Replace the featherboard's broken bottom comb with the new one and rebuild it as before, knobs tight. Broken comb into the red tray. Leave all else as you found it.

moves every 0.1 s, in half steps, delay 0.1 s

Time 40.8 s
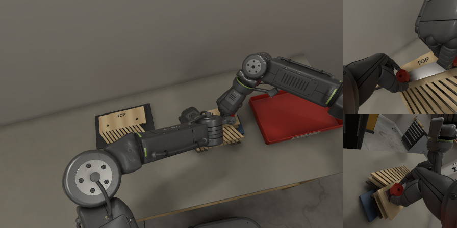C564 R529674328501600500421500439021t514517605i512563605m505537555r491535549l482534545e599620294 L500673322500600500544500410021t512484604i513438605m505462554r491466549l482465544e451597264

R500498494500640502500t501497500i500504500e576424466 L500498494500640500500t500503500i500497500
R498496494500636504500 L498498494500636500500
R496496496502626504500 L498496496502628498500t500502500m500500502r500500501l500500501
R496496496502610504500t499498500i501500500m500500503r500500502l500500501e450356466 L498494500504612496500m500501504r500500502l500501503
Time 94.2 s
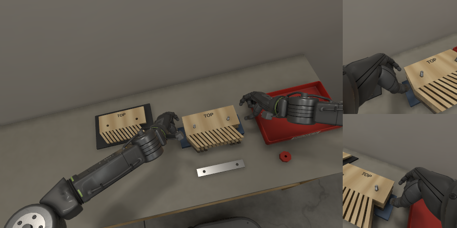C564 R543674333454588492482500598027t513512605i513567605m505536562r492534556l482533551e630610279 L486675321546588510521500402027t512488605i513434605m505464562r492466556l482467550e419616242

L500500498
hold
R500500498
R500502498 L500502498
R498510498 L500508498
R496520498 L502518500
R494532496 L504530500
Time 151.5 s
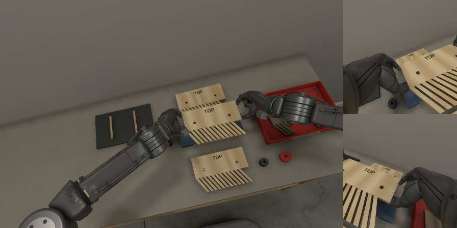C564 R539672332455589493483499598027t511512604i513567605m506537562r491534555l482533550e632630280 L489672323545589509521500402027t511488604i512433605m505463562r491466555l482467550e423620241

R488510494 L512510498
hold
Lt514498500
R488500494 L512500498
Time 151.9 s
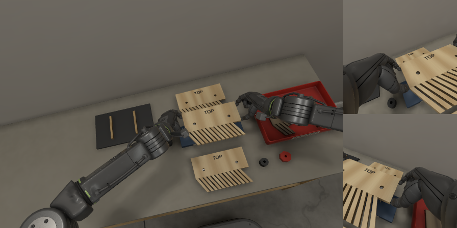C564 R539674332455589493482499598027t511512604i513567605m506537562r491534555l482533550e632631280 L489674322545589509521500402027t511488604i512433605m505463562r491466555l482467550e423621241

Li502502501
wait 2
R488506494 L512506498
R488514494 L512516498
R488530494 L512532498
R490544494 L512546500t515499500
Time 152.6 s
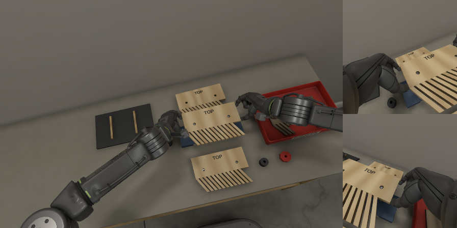C564 R539675332455589492483499598027t511512604i513567605m506537562r491534555l482533550e632632280 L489675322544589509521500402027t511487604i512433606m505463562r491466555l482467550e423621241

R490558494t517506500 L514556498i503503499
R490564494i502496500 L514564498
R488568494 L512566498e512536514
R488566494t517506499 L512566498t515499500e512534514
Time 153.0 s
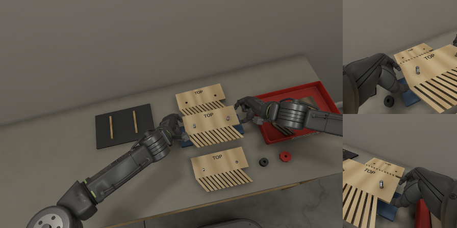C564 R539683333455589493482499598027t511512605i513567605m506537562r491534555l482533550e631635280 L489683323545589509521500402027t511488605i512433605m505463562r491466555l482467550e423626242

R488558494e486528504 L512558498
R490548494t516506499 L514550498
R490532494 L514532498t514499500
R490520494 L512520498
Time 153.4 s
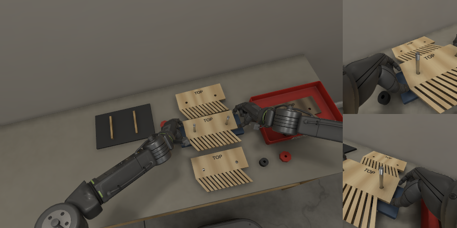C564 R539692333455589493482499598027t511512605i513567605m506537562r491534555l482533550e630640280 L489692323545589509521500402027t511488605i512433605m505463562r491466555l482467550e425630243

R492510494i502497500 L508510498i503503501
R498504496t516505499 L502504496t514499499
R506502498t516505498 L494502496
R514502500 L488500494
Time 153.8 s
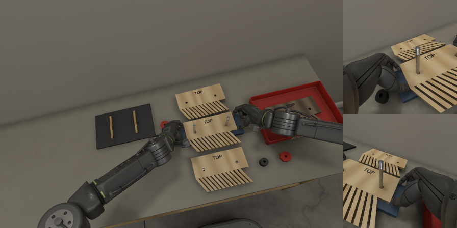C564 R539695332454589492482499598026t512513605i513566605m506537562r491534555l482533550e630641280 L489695322545589509521500402027t512488605i513433605m505463562r491466555l482467550e425632243

R520500502t513504499i499500500 L482500494
R522498502t510504499i499502500 L478498494t509499500
R518496502t506502499i499503500 L482498494t505500500i498498500
Ri499502500 Lt503500500
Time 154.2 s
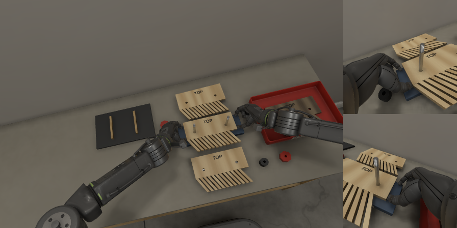C564 R542695333454588492482499598022t523516604i514564605m506537562r491534555l482533550e632641278 L486695322545589509520500402025t522487604i515436606m505463562r491466555l482467550e423632241

Rt491496501 Lt492501501i498498500
Rt488496501 Lt490501500
Rt489496501 Lt490500500i498499499
hold
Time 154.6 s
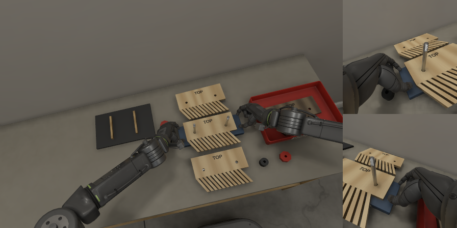C564 R543695333454588493483499599025t519514604i513566605m506537562r491534555l482533550e633640278 L485695321545589509521500402027t518488605i513434606m505463562r491466555l482467550e423632240

Lt498500500i499498500
Rt499500500
R498500498t499500500 L500500498
L498502498i500499500
hold
R498500498
hold
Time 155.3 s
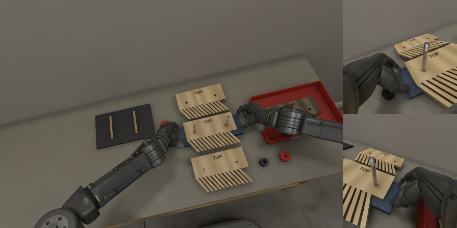C564 R543695333454588493483499599027t513512604i513566605m506537562r491534555l482533550e633640278 L485695321545589509521500402027t513488605i512433605m505463562r491466555l482467550e423632240

Lt499500500
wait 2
R500492494500498498500 L498492498500502500500t498500500
R504484486502496498500 L496484498500506502500
R510476472504486494500 L494476496502514506500
R516472456506478490500 L490474492504524512500t501500500i500501500
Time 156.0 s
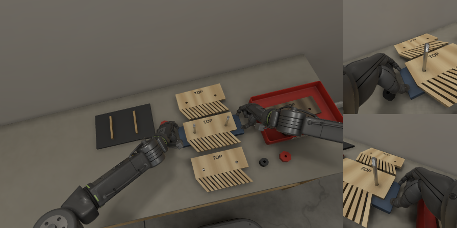C564 R543694332455589492482499598027t513512604i513566605m506537562r491534555l482533550e633640278 L484694321545589509519500402028t512488605i512433605m505463562r491466555l482467550e422631240

R522478438508468486500 L488480490504532516500t501500500
R526486426510460484500e536470476 L484488488504540520500e502454504
R528494420512456482500 L482494490504544522500
R530498416512454480500 L480496490504544524500
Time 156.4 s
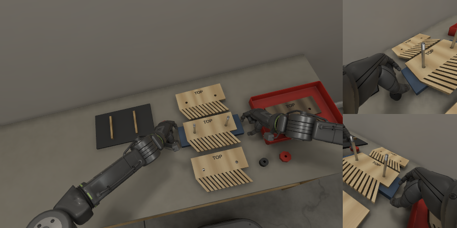C564 R547691323463592490465497594027t513512604i513566605m506537562r491534555l482533550e638637275 L482691320538592503502503400027t513488605i512433605m505463562r491466555l482467550e422626239

R532498414512454480500 L480496488504544524500
R532498414512452480500 L480496488504546522500
R530498414510452480500 L482496488504546522500
R530500414510454480500 L482498486504546522500
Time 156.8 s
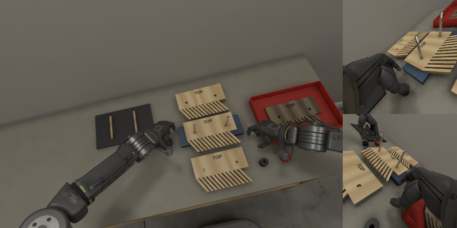C564 R552691310475596489443495582027t513512604i513566605m506537562r491534555l482533550e644633270 L478691318527596497477503403027t513488605i512433605m505463562r491466555l482467550e422620240

R528502418510456480500 L482500486504544522500
R526506424510460482500 L484504488504540520500
R520510440508468486500 L488508490504532516500
R514512458504478490500 L492512492502522512500e504504506
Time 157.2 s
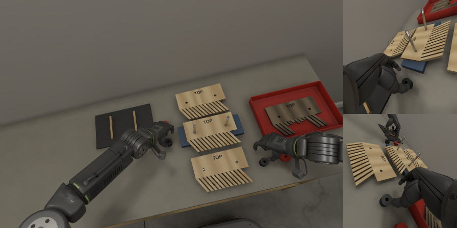C564 R557691298488599490425497566027t513512604i513566605m506537562r491534555l482533550e649631265 L475691316515599494455501410027t513488605i512433605m505463562r491466555l482467550e422620239

R508510476
hold
R502502494500498498500
L500500498
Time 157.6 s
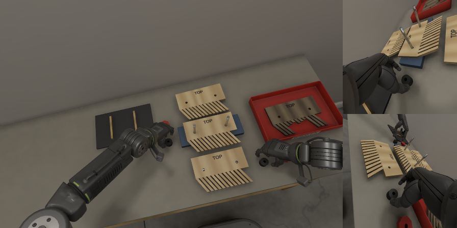C564 R558693294492599491421499561027t513512604i513566605m506537562r491534555l482533550e650631263 L474693316510599494449500414027t513488605i512433605m505463562r491466555l482467550e422620240

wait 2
R502508498500498500500 L498508498
R502518498t500502500i500498500 L498518496t500498500i500502500
R504530498t500505500i500495500e494504506 L498528496t500495500i500505500
R502534498t500502500i500498500 L498532496500502500500t500498500i500502500
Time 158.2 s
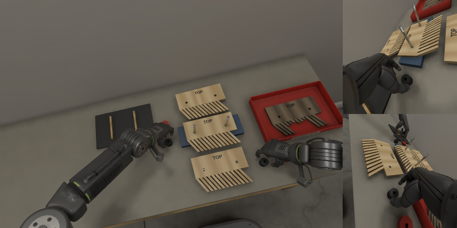C564 R559694294492599491420500560027t513512604i513566605m506537562r491534555l482533550e650631263 L474694316510599494449500414027t513488605i512434605m505463562r491466555l482467550e423621240

R502528498t500502500i500498500 L498528496t500498500i500502500
R500518496t500507499i500493499m500500499r500500499l500500499 L500520496t500493499i501507499m500500499l501500499
R500508498t500501500i500498500m499500500r500500501l501500500 Lt500498500i500503500m500500501l501500500
Rt500507499i500493499m500500499r500500499 Lt500493499i501508499m500500499r500500499l500500499
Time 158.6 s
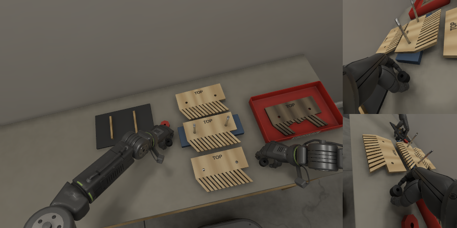C564 R559699294492599491420500560020t513516604i513562605m506537562r491534555l482533550e649632263 L474699316510599494448500414021t513484604i513438605m505463562r491466555l482467550e423623241

Rt500498500i500503500m500500501r500500501l500500501 L500500498t500502500i500498500m500500501r500501501l500500501
Rt500501500i499500500 Lt500499500i500500501
Rt500502500i500497500 Lt500497500i500503500r500500501
Rt501509498i501490498m500500498r500500498l500500498 Lt501490498i501510498m500500498r500500498l500500498
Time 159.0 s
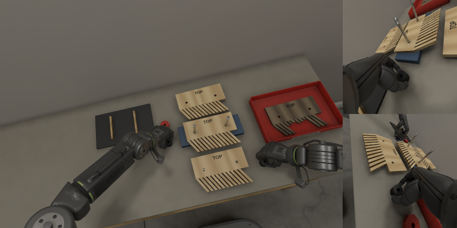C564 R559699294492599491420500560017t513519604i513560605m505537562r492534556l482533550e649632264 L474699315510599494448500414017t513481604i513440605m505463562r492467556l482467550e423623241

Rt500500501i500500501m499500500r500499500l501500500 Lt500501500i500499500m499500500r500499500l501500500
Rt500503500i500497500 Lt500499500i500502500
Rt500509498i501492498m500500498r500500498l500501499 Lt500494499i500507499m500501500r500500499l501500500
Rt501514496i502486495l500500498 Lt501487497i501514496m501500497r500500497l500500498
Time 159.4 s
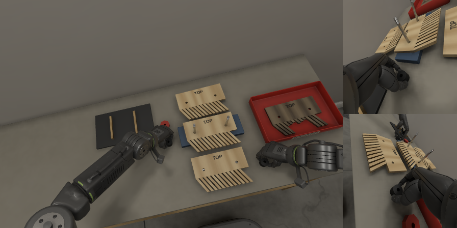C564 R559699294492599491420500560014t513520604i513558606m505537562r492533555l482533550e649632264 L474699315510599494448500414015t513480604i513442605m505463562r492466555l483467550e423623241

Ri502487496 Lt501485496i502515495
Rt501514496i502486496m500500497r500500498l501500498 Lt501485496m500500497l500500498
Rr500500498 Lm500500497r500500498l501500498
Rm500500497r500500498l501501498 Li502513496r500500498
